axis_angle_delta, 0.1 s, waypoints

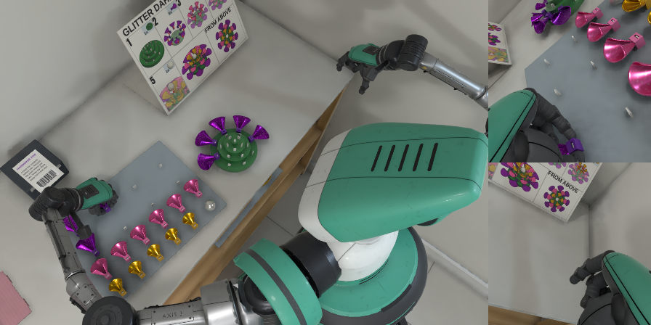R 388 -331 1032, -1 -1 -100, 100 -1 -1, 52, tips 15 1 125, 15 92 126, 6 43 74, -10 40 66, -22 39 59. L 520 382 823, 0 1 -100, -17 98 1, 5, tips 15 -33 125, 15 -62 125, 6 -43 74, -10 -40 66, -22 -39 60. Camera 27 384 1938, 31 -32 -89, -59 -80 8

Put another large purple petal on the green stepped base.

right position: 0.0 0.0 0.0; gripper: 5.1; thumb: 0.1 0.0 -0.1; index: 0.0 -0.1 0.0; middle: 0.0 0.0 0.0; ring: 0.0 0.0 0.1; little: 0.0 0.0 0.0
left position: 0.0 0.0 -0.1; rotation: -0.79 -0.60 -0.11 0.6; gripper: 0.0; thumb: 0.0 -0.4 0.0; index: 0.0 0.4 0.0; middle: 0.0 0.0 0.0; ring: 0.0 0.0 0.0; little: 0.0 0.0 0.0
